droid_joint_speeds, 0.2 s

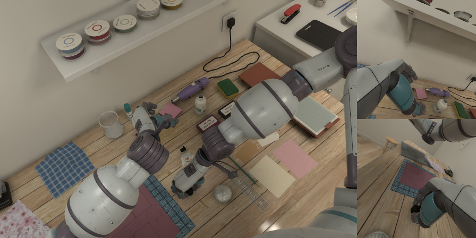R joints -23 134 44 133 92 -22 -1, 533 -58 38, 0 0 -100, 21 98 0, 17, tips 21 36 153, 30 76 154, 6 71 154. L joints 110 32 -65 122 39 -76 117, 734 -110 246, 21 -73 -65, -96 -29 1, 76, tips 21 -10 153, 30 -107 155, 6 -107 154. Torso joints 278. Camera 253 124 974, 49 -30 -82, -60 -80 -6

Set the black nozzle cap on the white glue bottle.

[0.26, -0.31, 0.17, -0.01, 0.74, -0.38, -0.60, 0.98, 0.000, 0.009, -0.005, 0.001, -0.015, -0.004, 0.000, 0.000, 0.000, 0.00, 0.00, 0.00, -0.01, 0.00, 0.00, 0.00, 0.36, 0.000, 0.000, 0.000, 0.000, 0.000, 0.000, 0.000, 0.000, 0.000, 0.000]
